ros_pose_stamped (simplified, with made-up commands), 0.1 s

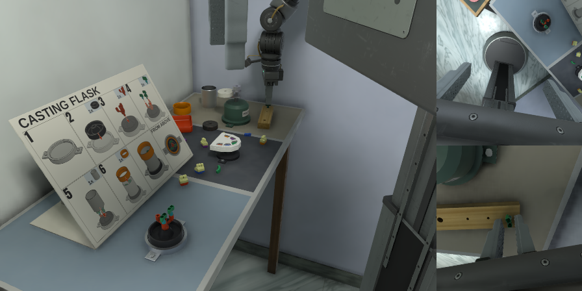R 24 -712 53, 0 0 -100, -19 -98 0, 18. L 316 27 423, 0 0 -100, 0 -100 0, 110. Base. Camera 391 451 519, -13 -87 -48, -99 16 -1
right_pose: {position: {x: 0.0244, y: -0.7117, z: 0.0528}, orientation: {x: 0.995, y: -0.097, z: 0.001, w: 0.001}}
right_gripper: {position: 0.0176}
left_pose: {position: {x: 0.3161, y: 0.0273, z: 0.4231}, orientation: {x: 1.000, y: 0.000, z: 0.000, w: 0.000}}
left_gripper: {position: 0.1100}
base: {forward: 0.0000, left: 0.0000, turn_left: 0.000}

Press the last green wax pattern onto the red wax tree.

right_pose: {position: {x: 0.0239, y: -0.7109, z: 0.0432}, orientation: {x: 0.995, y: -0.097, z: 0.000, w: 0.001}}
left_pose: {position: {x: 0.3158, y: 0.0273, z: 0.4234}, orientation: {x: 1.000, y: 0.000, z: 0.000, w: 0.000}}
base: {forward: 0.0001, left: 0.0000, turn_left: 0.000}
